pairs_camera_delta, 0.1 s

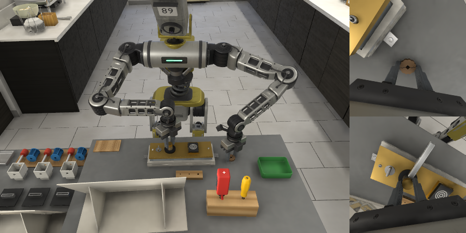R -24 126 1218, 3 78 63, 77 -42 48, 26. L 270 192 1244, 3 78 63, 86 -34 38, 38. Base. Camera 948, -3 -78 -62

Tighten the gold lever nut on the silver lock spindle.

R: position x=+0 y=+0 z=+0 rotation rx=+0.9 ry=+21.9 rz=+17.5 grip=-26 | L: position x=+0 y=+0 z=+0 grip=-10 | base forward=+0 left=+0 turn_left=+0.0
